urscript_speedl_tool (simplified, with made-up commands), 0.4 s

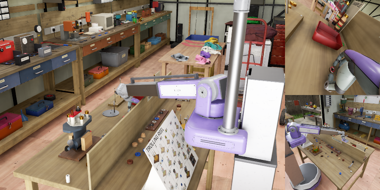R -63 910 2026, 0 100 0, 77 0 64, 12, tips 18 25 104, 18 69 104, 7 36 87, -9 31 78, -19 33 70. Base. Camera 907, 0 36 93, 100 0 0

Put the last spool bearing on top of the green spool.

speedl(in_tool([0.000, 0.000, 0.000, 0.00, 0.00, 0.00]), a=5)
rq_move(255)
set_thumb([0.000, 0.021, 0.000])
set_index([0.001, -0.006, 0.000])
set_middle([0.000, 0.000, 0.000])
set_ring([0.000, 0.000, 0.000])
set_little([0.000, 0.000, 0.000])
set_base([0.000, 0.000, 0.000])
